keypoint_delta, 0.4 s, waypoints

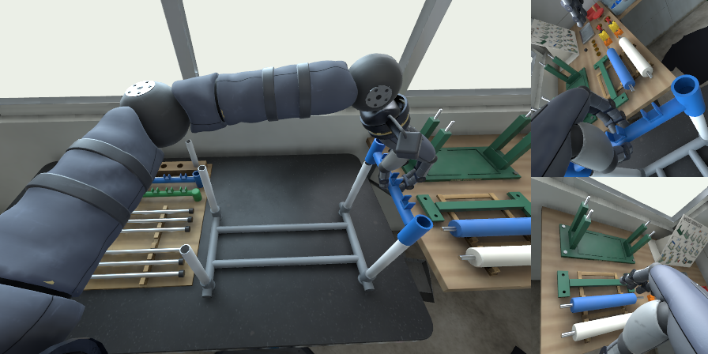R 470 267 208, 0 100 0, 56 0 83, 96, tips 15 -12 123, 21 106 124, 4 106 125, -13 107 122, -28 104 102. L 252 338 279, 1 100 -2, -100 1 -1, 14, tips 14 -32 124, 24 -61 125, 6 -62 125, -10 -43 56, -22 -42 51. Base. Head 6 49. Camera 610, 0 75 66, 100 0 0

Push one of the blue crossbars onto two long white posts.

R500500500 L500499500514500500487500500t502488497i499506498m500506497r500500500l500500500 B500500500 E501500
